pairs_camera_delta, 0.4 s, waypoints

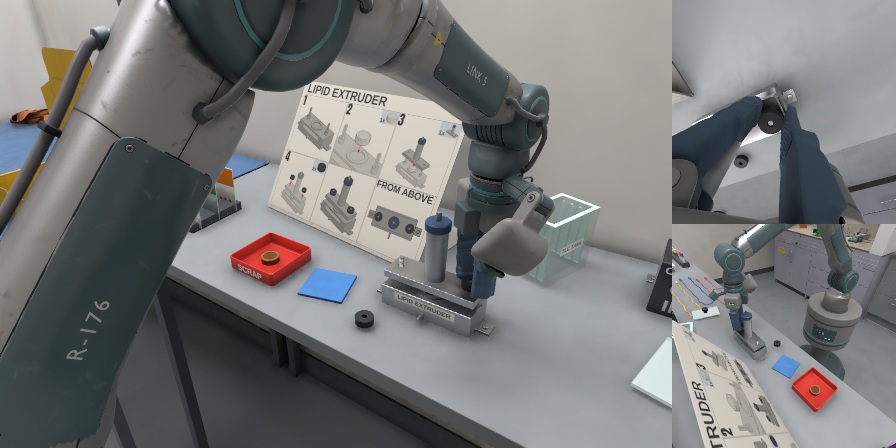R 206 90 656, 4 88 47, 22 45 -87, 28. Camera 473, -4 -88 -47

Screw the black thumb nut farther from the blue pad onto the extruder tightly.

position x=-14 y=+2 z=-2 rotation rx=+2.4 ry=+46.3 rz=+25.0 grip=-10
